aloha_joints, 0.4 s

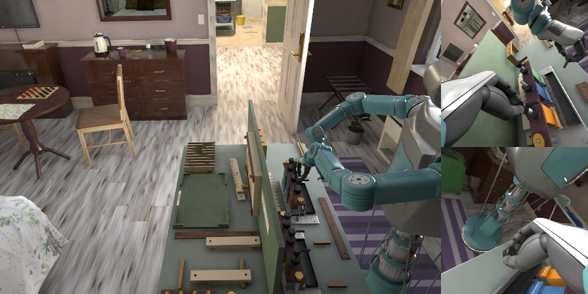R joints 73 46 -96 91 111 -72 -100, 369 -210 97, 3 -4 -100, -71 70 -5, 22, tips 15 27 124, 21 63 125, 4 64 126. L joints 86 23 -95 96 64 -49 29, 486 -11 209, 1 1 -100, -62 79 0, 10, tips 15 -35 124, 21 -60 125, 4 -59 125. Torso joints 416. Base. Camera 520 1109 1050, 24 -81 -54, -96 -28 -2
[1.497, 0.408, -1.663, 1.675, 1.126, -0.860, 0.503, 0.11, 0.015, -0.035, 0.124, 0.021, -0.060, 0.125, 0.004, -0.059, 0.125, 1.270, 0.807, -1.678, 1.583, 1.936, -1.254, -1.738, 0.22, 0.015, 0.027, 0.124, 0.021, 0.063, 0.125, 0.004, 0.064, 0.126, 0.416, 0.000, 0.000, 0.000]

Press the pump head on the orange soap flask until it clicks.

[1.479, 0.411, -1.665, 1.663, 1.127, -0.843, 0.493, 0.00, 0.018, -0.063, 0.111, 0.020, -0.041, 0.117, 0.004, -0.049, 0.120, 1.270, 0.807, -1.678, 1.583, 1.936, -1.254, -1.738, 0.07, 0.015, 0.032, 0.123, 0.021, 0.061, 0.124, 0.004, 0.061, 0.125, 0.416, 0.000, 0.000, 0.000]
